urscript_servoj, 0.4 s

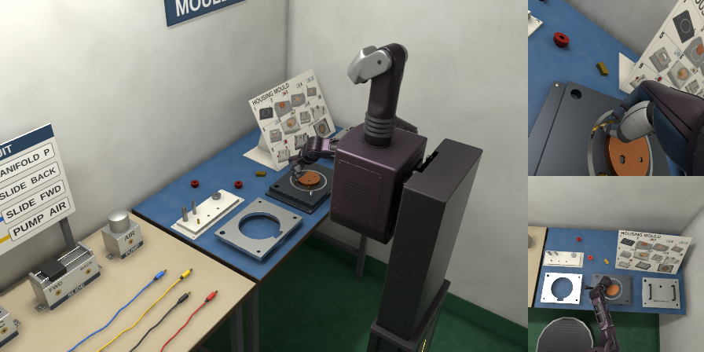R joints 13 52 -27 97 22 -61 56, 485 -351 60, 2 1 -100, 91 -42 1, 1, tips 13 28 104, 14 44 106, 5 37 59, -8 35 53, -18 33 48. Torso joints 771. Base. Camera -301 880 1070, 50 -66 -57, -80 -60 0
servoj([0.2269, 0.9107, -0.4689, 1.6976, 0.3880, -1.0684, 0.9735])
rq_move(253)
set_thumb([0.013, 0.028, 0.104])
set_index([0.014, 0.044, 0.106])
set_middle([0.005, 0.037, 0.059])
set_ring([-0.008, 0.035, 0.053])
set_little([-0.018, 0.033, 0.048])
set_torso([0.771])
set_base([0.000, 0.000, 0.0000])

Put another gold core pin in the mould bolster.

servoj([0.2205, 0.8900, -0.4759, 1.6635, 0.3674, -1.0388, 0.9712])
rq_move(255)
set_thumb([0.014, 0.032, 0.103])
set_index([0.014, 0.042, 0.104])
